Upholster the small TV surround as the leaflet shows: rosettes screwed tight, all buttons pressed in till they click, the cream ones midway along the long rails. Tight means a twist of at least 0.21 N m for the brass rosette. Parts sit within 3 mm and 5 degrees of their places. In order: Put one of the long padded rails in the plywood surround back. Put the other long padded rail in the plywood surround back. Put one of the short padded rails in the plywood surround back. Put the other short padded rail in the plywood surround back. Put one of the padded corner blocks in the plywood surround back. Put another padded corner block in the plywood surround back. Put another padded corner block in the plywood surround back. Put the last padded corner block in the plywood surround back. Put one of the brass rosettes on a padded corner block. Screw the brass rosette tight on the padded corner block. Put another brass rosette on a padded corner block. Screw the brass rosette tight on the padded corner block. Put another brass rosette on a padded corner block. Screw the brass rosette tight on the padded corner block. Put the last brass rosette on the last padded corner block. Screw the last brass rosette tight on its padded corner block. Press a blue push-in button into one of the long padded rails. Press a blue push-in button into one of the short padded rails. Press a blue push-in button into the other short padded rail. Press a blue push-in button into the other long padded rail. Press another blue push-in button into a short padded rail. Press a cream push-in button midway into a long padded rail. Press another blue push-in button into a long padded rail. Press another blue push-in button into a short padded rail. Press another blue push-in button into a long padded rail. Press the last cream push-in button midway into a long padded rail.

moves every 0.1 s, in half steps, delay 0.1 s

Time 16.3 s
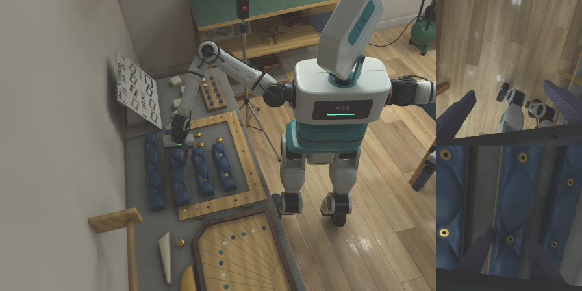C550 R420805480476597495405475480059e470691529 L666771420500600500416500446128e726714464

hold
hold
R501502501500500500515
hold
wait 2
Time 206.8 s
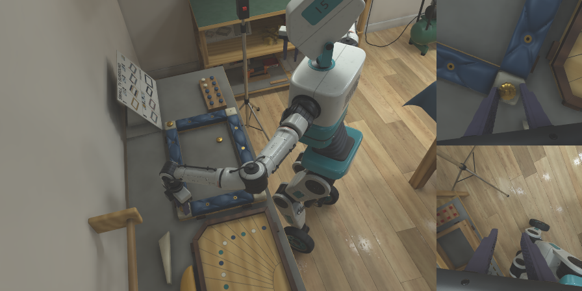C550 R567771617500600500592500461044e636723639 L433800418500600500580500441040e506722400

L500500500500400500500
L500500502500400500500
L500500500500398500500
L500500500500398500500
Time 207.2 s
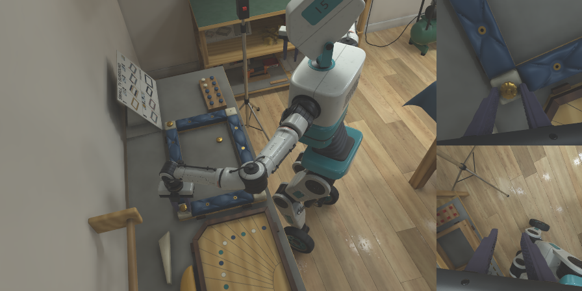C550 R567771617500600500592500461044e636723639 L433800418500600500599501514040e506722400

L500500500500400500500
L500500500500400500500
L500500500500398500500
L500500500500398500500
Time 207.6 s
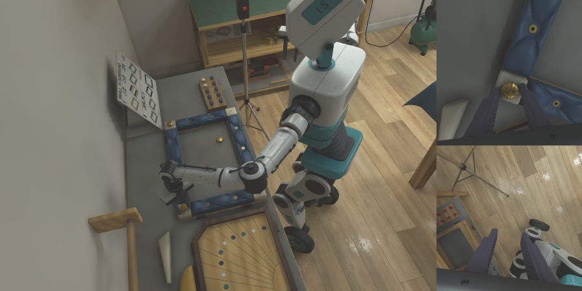C550 R567771617500600500592500461044e636723639 L433800418500600500569501573040e506722400

L500500500500400500500
L500500500500400500500
L500500500500406500500
L502500500500442500500
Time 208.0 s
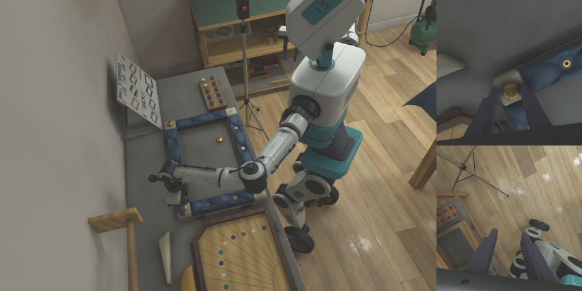C550 R567771617500600500592500461044e636723639 L433800418500600499489501599040e505722400

L502500500500480500500
hold
L500500500500500500460
hold
hold
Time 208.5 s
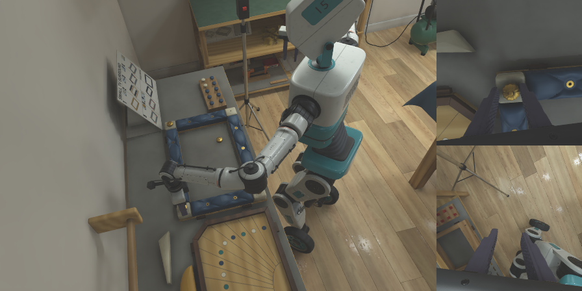C550 R567771617500600500592500461044e636723639 L433800418500600499472501596040e505722400

hold
hold
hold
L500500494500508500500
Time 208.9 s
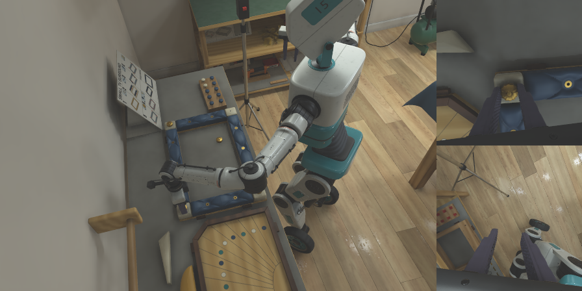C550 R567771617500600500592500461044e636723639 L433800418500600500473500596031e505722400

L500500494500542500500
L500500494500580500500
L500500494500598500500
L500500494500602500500
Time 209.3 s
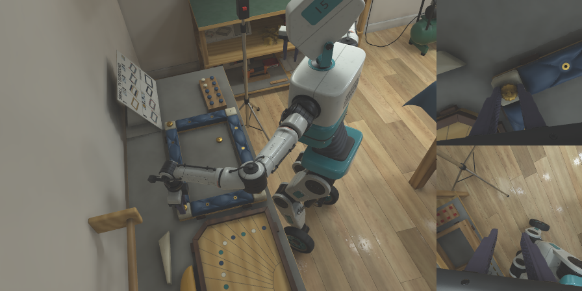C550 R567771617500600500592500461044e636723639 L433800418500600500513500599031e505722400

L500500494500602500500
L500500494498602500500
L500500494498602500500
L500500494498602500500
